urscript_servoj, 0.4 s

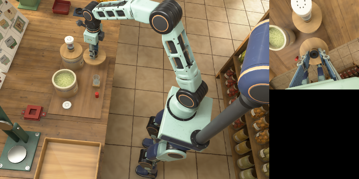R joints 20 32 5 89 -4 58 -14, 545 -155 188, 0 -1 -100, 1 -100 1, 36. Torso joints 439. Base. Camera 235 551 1147, 4 -51 -86, -95 -28 12
servoj([0.3541, 0.5605, 0.0896, 1.5592, -0.0623, 1.0196, -0.2509])
rq_move(188)
set_torso([0.439])
set_base([0.000, 0.000, 0.0000])

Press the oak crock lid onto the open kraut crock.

servoj([0.2538, 0.5629, 0.1019, 1.4164, -0.0653, 1.1661, -0.1466])
rq_move(254)
